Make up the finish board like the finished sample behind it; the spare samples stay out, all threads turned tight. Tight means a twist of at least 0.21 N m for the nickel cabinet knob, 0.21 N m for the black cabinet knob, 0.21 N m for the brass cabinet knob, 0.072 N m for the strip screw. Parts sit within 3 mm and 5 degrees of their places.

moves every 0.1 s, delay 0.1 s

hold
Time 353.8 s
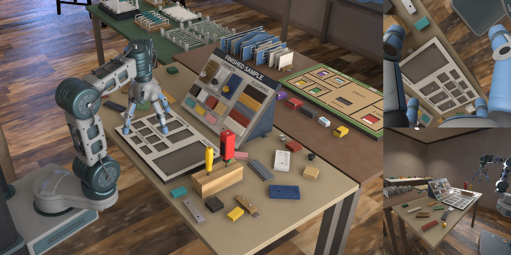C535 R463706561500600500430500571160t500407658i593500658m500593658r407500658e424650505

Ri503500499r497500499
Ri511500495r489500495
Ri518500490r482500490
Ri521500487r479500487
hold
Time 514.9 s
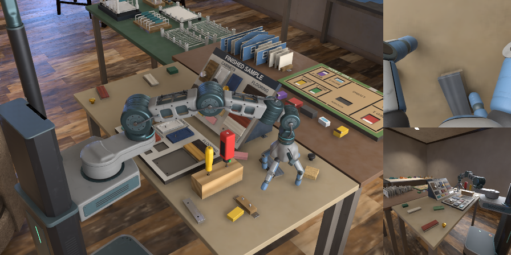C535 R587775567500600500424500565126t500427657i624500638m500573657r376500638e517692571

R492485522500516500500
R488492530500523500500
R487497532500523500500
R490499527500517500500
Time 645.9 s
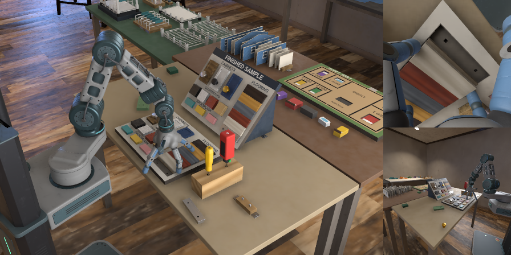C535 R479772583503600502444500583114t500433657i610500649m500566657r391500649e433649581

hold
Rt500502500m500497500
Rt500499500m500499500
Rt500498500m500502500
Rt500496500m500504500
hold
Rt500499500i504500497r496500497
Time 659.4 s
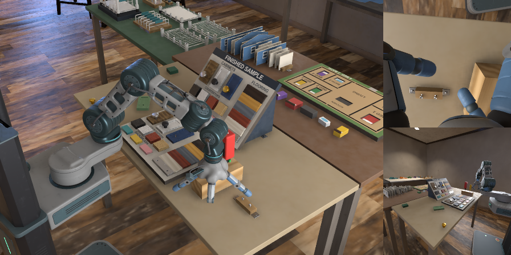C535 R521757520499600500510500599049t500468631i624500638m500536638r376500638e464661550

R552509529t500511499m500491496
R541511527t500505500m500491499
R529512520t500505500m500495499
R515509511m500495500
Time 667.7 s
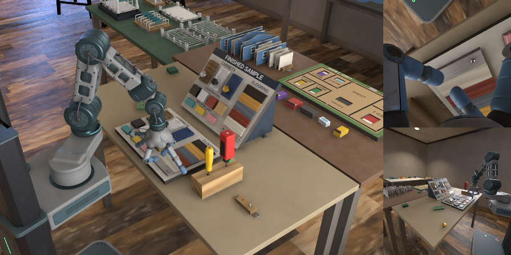C535 R471763571500600500565500576019t500481628i624500638m500519628r376500638e421646580

R524493444500505500500
R526494444500506500500
R528495446499505500500
R533496449499503500500e531510476
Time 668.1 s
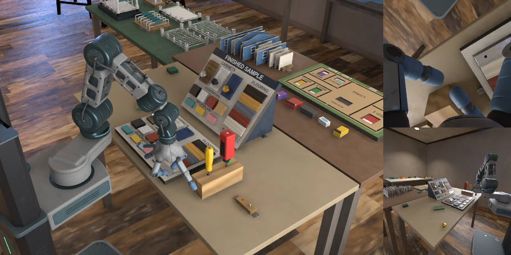C535 R482760548500600501570499571019t500481628i624500638m500519628r376500638e431647571

R539496454e534514475
R544497460
R550498466
R555499474
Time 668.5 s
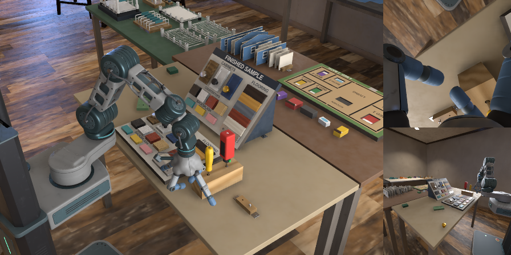C535 R499759529499600501571500570019t500481628i624500638m500519628r376500638e446652559

R558500481
R560501487
R561501490
R561502496
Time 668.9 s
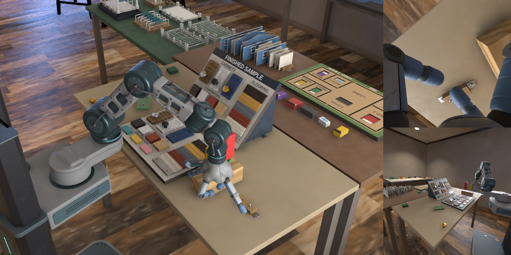C535 R524759521499600500571500570019t500481628i624500638m500519628r376500638e464661550

R561503503
R553507508
R540512510
R525511509
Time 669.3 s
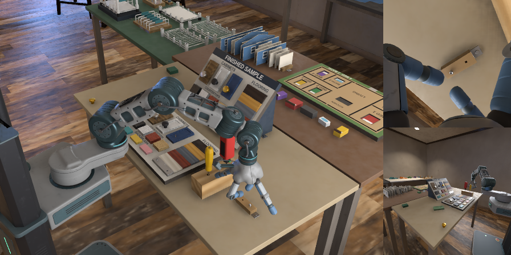C535 R548761522499600500571501570019t500481628i624500638m500519628r376500638e482673545

R511505505
hold
hold
R500500501
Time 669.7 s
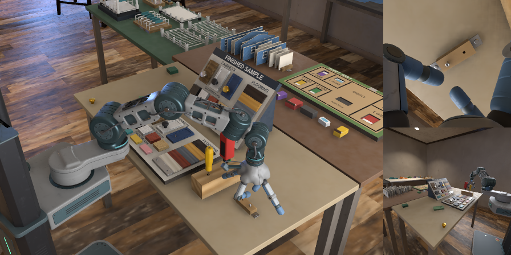C535 R552763524500600500571500570019t500481628i624500638m500519628r376500638e486678544

hold
R500501500t500501500
R499508500500501500500
R500516500
R500520500
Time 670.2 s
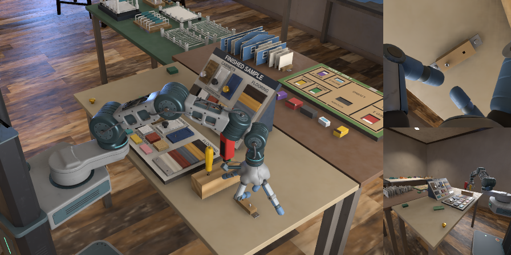C535 R552764524500600500572500570018t500482628i624500638m500519628r376500638e486678544

R500520500e503513501
R500520500e503513501
R500519501
R500516500
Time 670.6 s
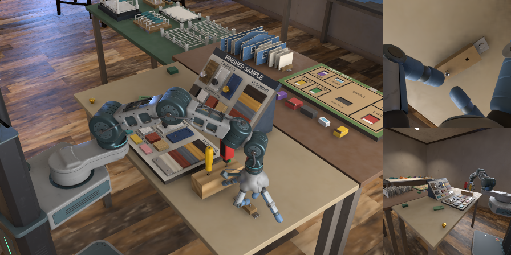C535 R552773524500600500572500570018t500482628i624500638m500519628r376500638e488683544

R500511500
hold
hold
R500500500
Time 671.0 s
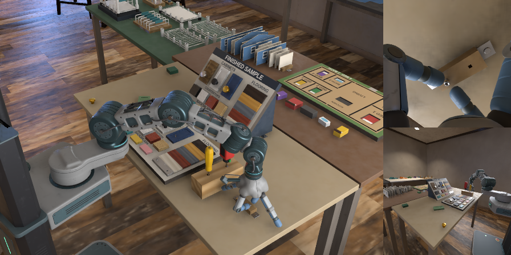C535 R552778524500600500572500570018t500482628i624500638m500519628r376500638e489685544

hold
Rt500505500m500495500
hold
Rt500505500m500495500
Rt500505500m500495500
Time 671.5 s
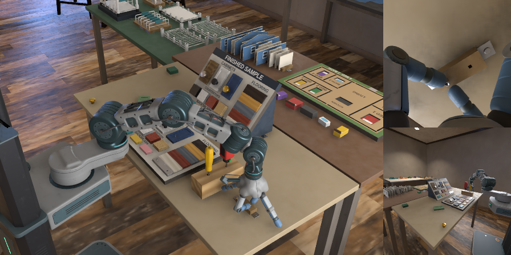C535 R552778524500600500572500570010t500486628i624500638m500515628r376500638e489685544

Rt500505500m500495500
Rt500505500m500495500
R500498500t500500499m500499499
R500492500t500500498i498500502m500498497r502500502
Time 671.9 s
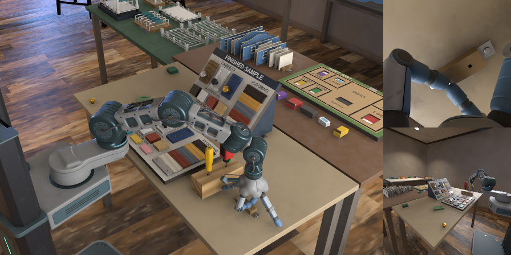C535 R552778524500600500572500570001t500491628i624500638m500511628r376500638e489685544

R498484500t500500498i496500504r505500504
R491470497t500502499i494500505m500497498r506500505
R481460493i494500505r506500505
R467461490r507500505
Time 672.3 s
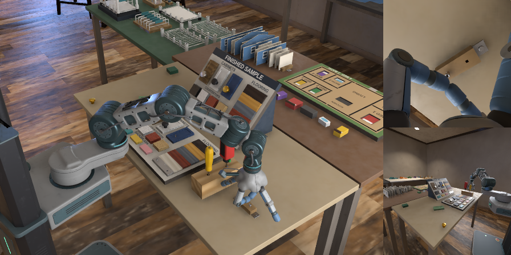C535 R550769523500600500572500570000t500491626i619500642m500509626r381500642e486680544

R454469492t500501500i495500504m500499500r507500505
R445479498i495500504r507500505
R441486506i496500503r506500504
R440492512i499500500r503500502
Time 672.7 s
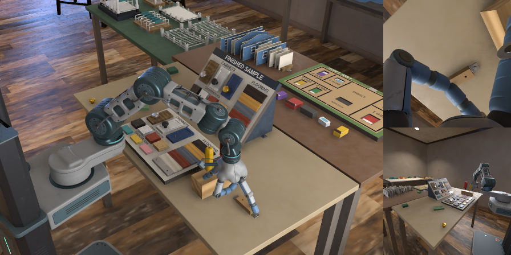C535 R530757521501600500572499570000t500492627i614500647m500508626r388500648e471665548

R440496516i502500498r501500500
R441498519i501500499r499500499
R443498523i498500501
R447499530
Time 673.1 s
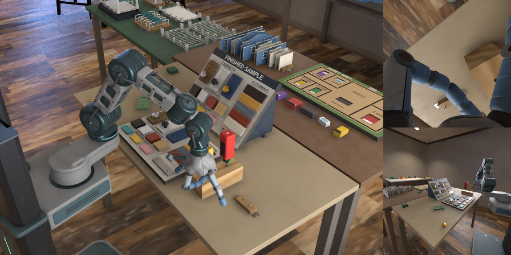C535 R505755528501600500572499570000t500492627i614500646m500508626r390500649e452654556

R453499537500498501500r499500500
R463499544500487501500
R471500549500477502500
R477501552500473502500
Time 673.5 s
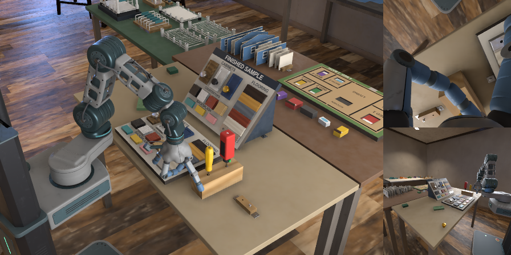C535 R486754544501600500563499578000t500492627i611500648m500508626r389500648e434647568

R480503553500476501500
R483514550500486500500
R486526544501495500500
R492534527501499501500e510510506
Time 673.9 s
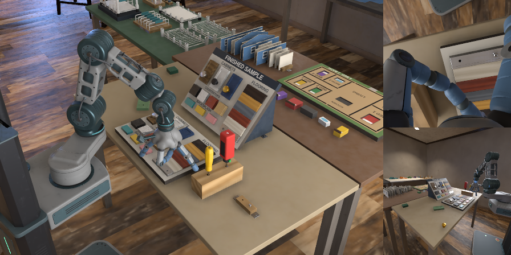C535 R478759566500600499539500592000t500492627i611500648m500508626r389500648e425646576

R497534510e518512500
R499521501
R500507499
hold
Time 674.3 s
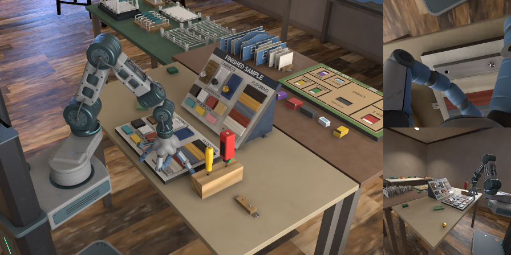C535 R477770571499600500538500592000t500492627i611500648m500508626r389500648e430650577

hold
R498484500
R497470495t500498500i504500498m500502500r496500497
R506473475t500493501i508500494m500507501r491500493
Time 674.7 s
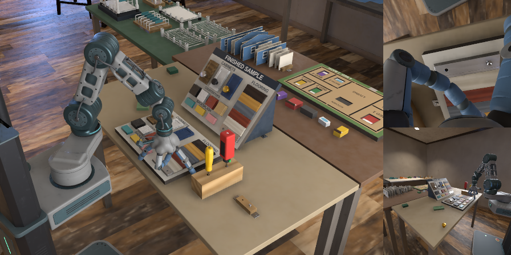C535 R476765570500600500538500592000t500492627i611500648m500508626r389500648e428649578

R519487453t500490501i511500491m500509501r488500490
R527495441i510500492m500508501r490500492
R528496440
R530496443
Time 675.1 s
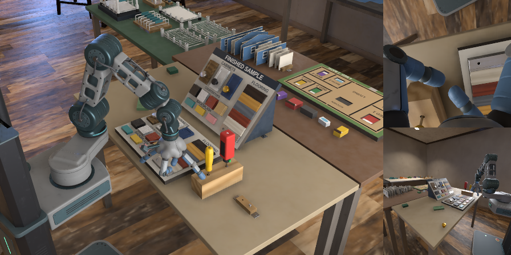C535 R484759551500600500538500592015t500482628i622500639m500517627r377500639e431648572

R535497445
R542497451
R548497459
R556499472
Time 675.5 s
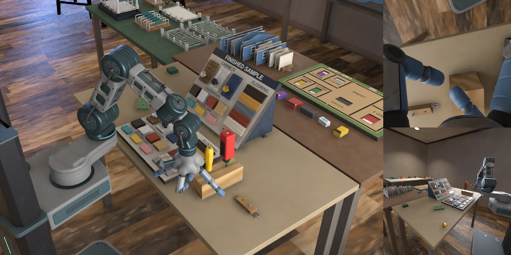C535 R500758529499600501538500592017t500482628i624500638m500518627r376500638e446652559

R561501484500502499500
R563502493499510499500
R563503498499519499500e542529489
R562505503500526499500e541532490
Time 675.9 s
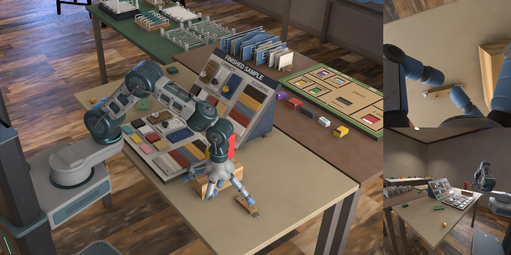C535 R526758522499600500547501588018t500482628i624500638m500518627r376500638e465661550

R560507505500527499500
R550511504500518498500
R538513504500507498500
R520508503
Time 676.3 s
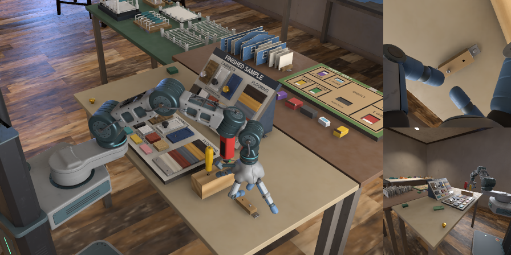C535 R549762523499600500571501570018t500482628i624500638m500518627r376500638e482675546

R507503502
hold
hold
R501508500
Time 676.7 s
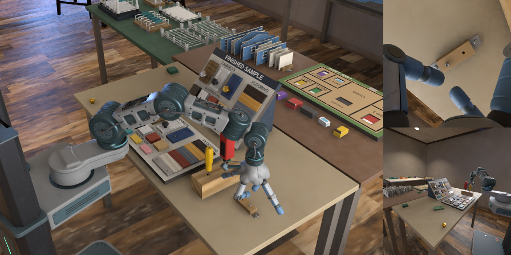C535 R552763524500600500571500570018t500482628i624500638m500518627r376500638e486678544

R500516500
R500521500
R500520500
R500520501
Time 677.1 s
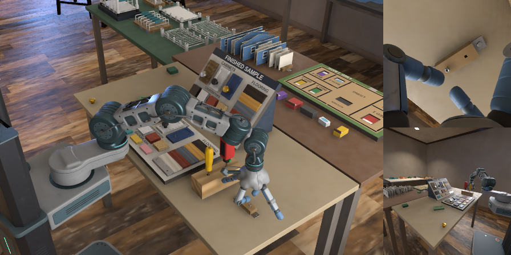C535 R552770524500600500571500570018t500482628i624500638m500518627r376500638e487681544

R500519501
R500516500
R499511500
R499505500
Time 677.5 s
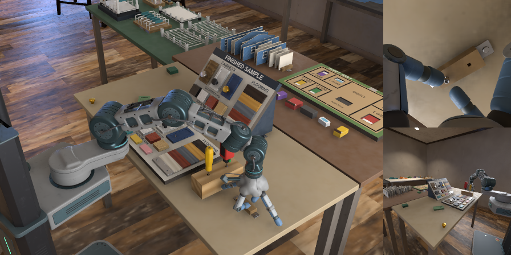C535 R552777524500600500571500570018t500482628i624500638m500518627r376500638e489684544

hold
hold
Rt500505500m500495500
R500500500
Rt500505500m500495500
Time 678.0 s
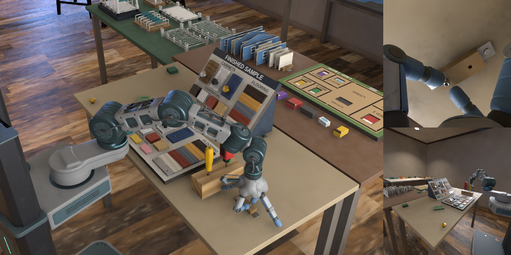C535 R552778524500600500571500570013t500484628i624500638m500516628r376500638e489684544

Rt500505500m500495500
Rt500505500m500495500
Rt500505500m500495500
R500499500t500501499m500499499
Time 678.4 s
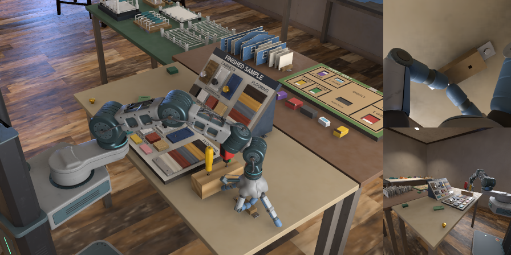C535 R552778524500600500571500570002t500490628i624500638m500511628r376500638e489685544

R500496500t500501498i497500502m500499498r502500502
R500492500t500500498i495500505m500499497r505500504
R500488500t500502499i493500506m500497498r506500505
R500487500i493500505r506500505
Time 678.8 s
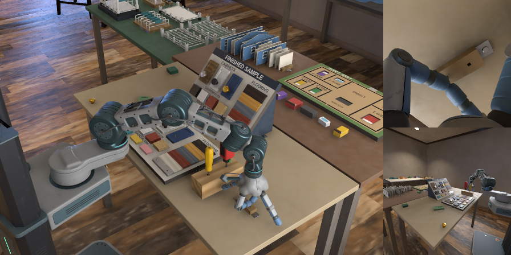C535 R552776524500600500571500570001t500491627i621500641m500510627r379500641e488684544

R500491500i494500505r507500505
Ri494500505r507500505
Ri493500505r507500505
Ri498500501r506500504
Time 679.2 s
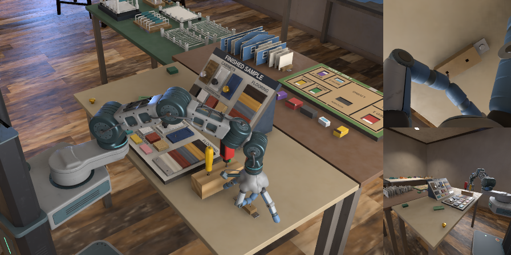C535 R552773524500600500571500570001t500491628i614500647m500510628r386500646e488682544

R498499498
R489494490500499500500i499500500
R478489482500498500500i496500502e484487497
R463485479500496500500
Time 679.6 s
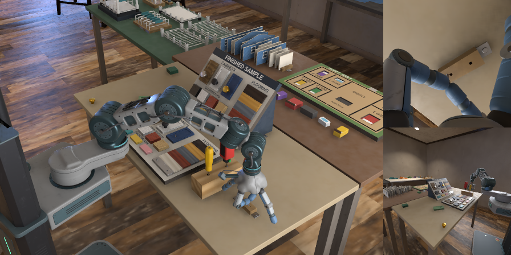C535 R549771521500600500571500571000t500491628i611500648m500510628r391500649e486680543

R451483481500495500500
R443484488500494501500
R440486498500493501500
R441487511500492501500
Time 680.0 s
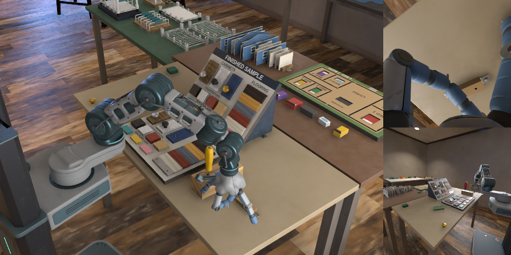C535 R528764514501600500565499576000t500491628i608500650m500510628r391500650e473669544

R444488521500492501500
R448490531500492501500
R453491539500492502500
R457491545500492502500
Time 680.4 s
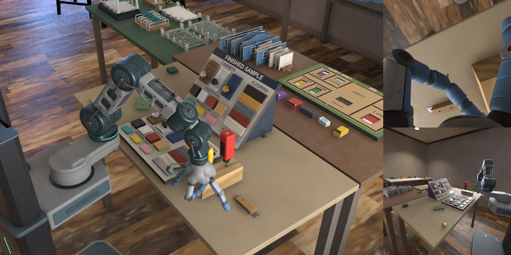C535 R505760524501600500556499583000t500491628i608500650m500510628r391500650e454657553

R461492548500492501500
R462493550500492501500
R464494551500493501500
R467495552500494501500
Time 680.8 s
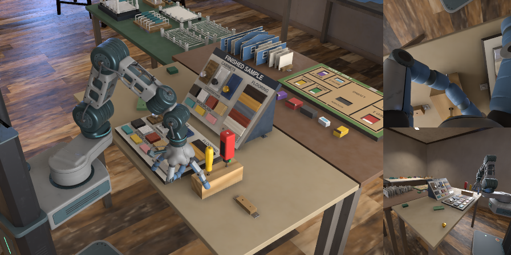C535 R488756544501600500546500589000t500491628i608500650m500510628r391500650e437649567

R471498552500494501500
R479510550
R488523544501497501500
R495533527
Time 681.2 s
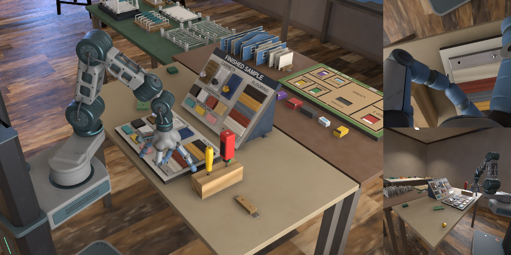C535 R477759566501600500540500592000t500491628i608500650m500510628r391500650e424646577

R499534510
R500522501e513509499
hold
hold
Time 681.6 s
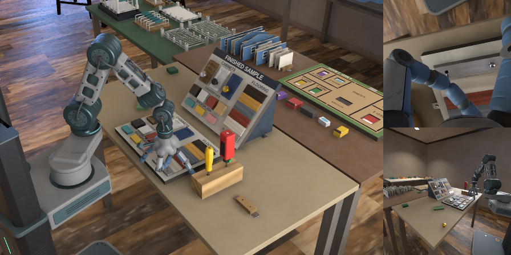C535 R477770571500600500538500592000t500491628i608500650m500510628r391500650e430650577

hold
hold
hold
R501503500
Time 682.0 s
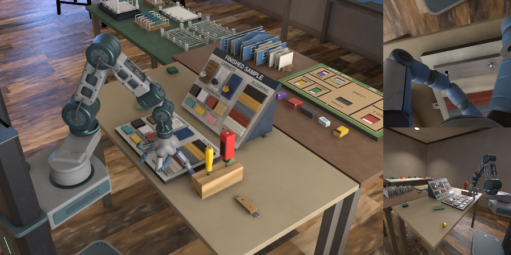C535 R476770571500600500538500592000t500491628i608500650m500510628r391500650e430650577

R502505500
R502505500
R501503500
R500503500
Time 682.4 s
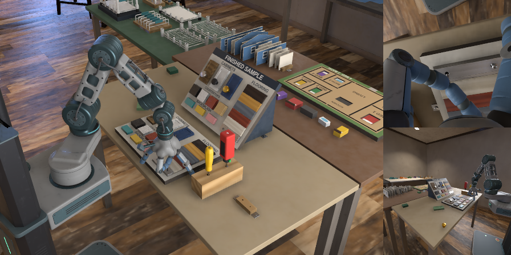C535 R477771571500600500538500592000t500491628i608500650m500510628r391500650e432651577

R500504500
R499507500
R499509500
R499509500
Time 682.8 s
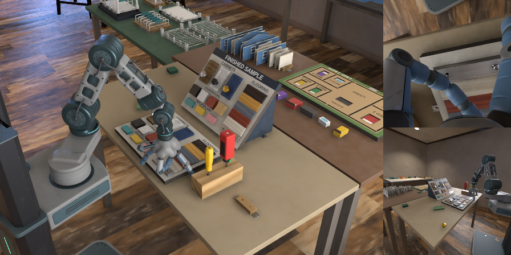C535 R477772570500600500538499592001t500491627i608500650m500510626r391500650e432651577

hold
hold
hold
R500502503
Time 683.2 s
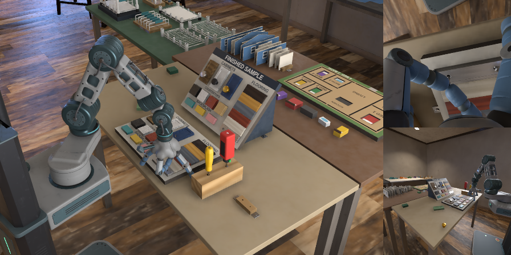C535 R477773570501600500539499592001t500490626i608500650m500510625r391500650e433651577

R500498503
R500494502
R500492500
R500493499
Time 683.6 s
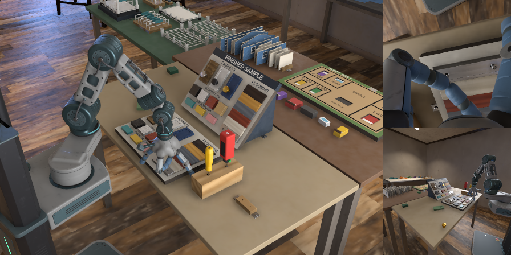C535 R477771571500600500538500592000t500491628i608500650m500510627r391500650e431651577

hold
hold
hold
R501503501499500500500
